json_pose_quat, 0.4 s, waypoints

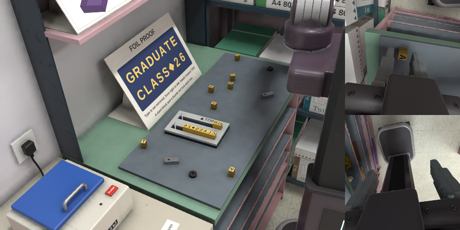R 237 -99 1152, 0 0 -100, 0 -100 0, 94. L 447 213 929, 0 0 -100, -98 20 0, 30. Base. Camera -1025 152 1783, 72 32 -61, 35 -93 -7
{"right": {"position": [0.237, -0.099, 1.152], "rotation": [0.001, 1.000, 0.000, -0.001], "gripper": 0.094}, "left": {"position": [0.447, 0.213, 0.929], "rotation": [0.002, -0.633, 0.774, -0.001], "gripper": 0.030}, "base": [0.000, 0.000, 0.000]}

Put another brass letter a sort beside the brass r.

{"right": {"position": [0.237, -0.098, 1.153]}, "left": {"position": [0.445, 0.215, 0.896], "rotation": [0.001, -0.637, 0.771, -0.001]}}
